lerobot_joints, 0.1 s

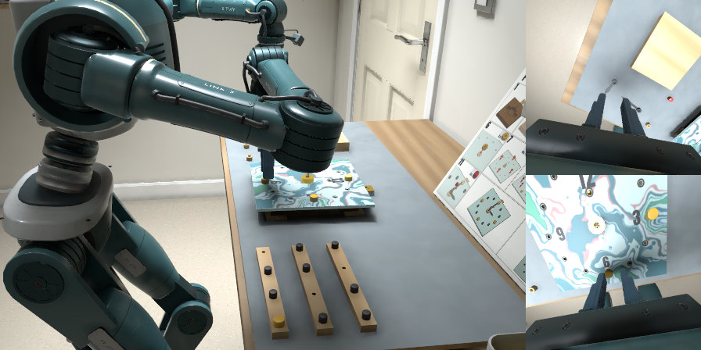R joints 75 17 -85 116 -104 96 -83, 324 -1 76, 1 0 -100, 1 -100 0, 25. L joints 88 81 -89 117 -91 90 -128, 374 372 121, 0 0 -100, 27 -96 0, 28. Torso joints 378. Base. Camera 218 -958 498, 9 91 -41, 99 -10 0
{"right_j1.pos": 74.7, "right_j2.pos": 17.0, "right_j3.pos": -85.3, "right_j4.pos": 115.8, "right_j5.pos": -103.5, "right_j6.pos": 96.3, "right_j7.pos": -83.3, "right_grip.pos": 23, "left_j1.pos": 88.2, "left_j2.pos": 80.7, "left_j3.pos": -88.8, "left_j4.pos": 116.8, "left_j5.pos": -90.6, "left_j6.pos": 89.7, "left_j7.pos": -128.1, "left_grip.pos": 25, "t1.pos": 378.1, "forward.pos": 0.0, "left.pos": 0.0, "turn_left.pos": 0.0}

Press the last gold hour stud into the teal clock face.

{"right_j1.pos": 75.0, "right_j2.pos": 25.0, "right_j3.pos": -84.3, "right_j4.pos": 121.9, "right_j5.pos": -102.2, "right_j6.pos": 96.5, "right_j7.pos": -85.1, "right_grip.pos": 23, "left_j1.pos": 88.2, "left_j2.pos": 80.7, "left_j3.pos": -88.8, "left_j4.pos": 116.8, "left_j5.pos": -90.6, "left_j6.pos": 89.7, "left_j7.pos": -128.0, "left_grip.pos": 25, "t1.pos": 378.1, "forward.pos": 0.1, "left.pos": -0.1, "turn_left.pos": 0.0}
